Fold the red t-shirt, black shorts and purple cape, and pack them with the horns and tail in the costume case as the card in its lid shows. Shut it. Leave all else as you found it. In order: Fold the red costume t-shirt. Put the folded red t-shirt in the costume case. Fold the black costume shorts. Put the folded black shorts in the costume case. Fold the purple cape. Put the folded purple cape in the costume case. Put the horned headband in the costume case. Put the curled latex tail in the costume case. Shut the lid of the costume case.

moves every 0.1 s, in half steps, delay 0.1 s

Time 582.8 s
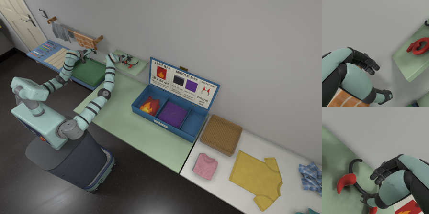C556 R434757537519596522562471573031t513518604i518561606m503561605e405744438 L367743540521591536454542422044t513489605i518432605m503432605e301771497

R498508498
R498508498
R498506498498500502500
R498506498
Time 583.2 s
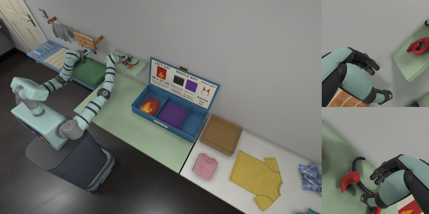C556 R434759537518596521562472574029t513518604i518560605m504560605e404744439 L367743540521591536454542422044t513489605i518432605m503432605e301771497

R498508498
R498508498
R498504496498500502500
R496500496
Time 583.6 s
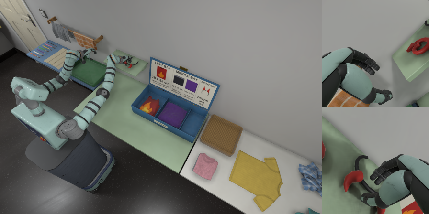C556 R435761538517596520562474574029t513519604i518560605m504560605e402743440 L367743540521591536454542422044t513489605i518432605m503432605e301771497

hold
hold
hold
hold
R499498492
